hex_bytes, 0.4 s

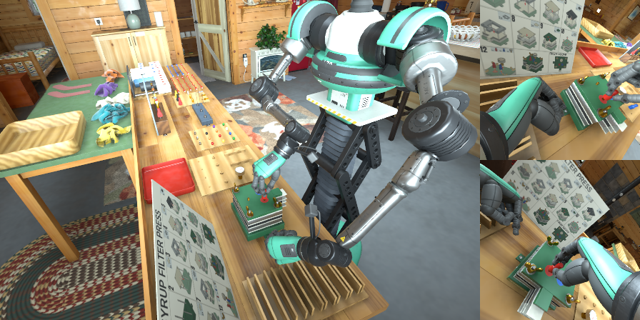R 51 585 633, -11 99 0, -87 -10 -48, 4, tips 15 36 124, 25 54 126, 6 57 126, -10 43 56, -22 42 51. L 73 633 498, -3 56 83, 97 -17 15, 0, tips 21 -44 80, 17 -47 124, 7 -44 74, -10 -40 66, -22 -38 60. Base. Camera 719, -3 58 81, 100 5 0

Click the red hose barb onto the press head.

8077F8872800800800FFF800800800800800800800800800800800800800800800800800800800800800FFF800800800800800800800800800800800800800800800800800800
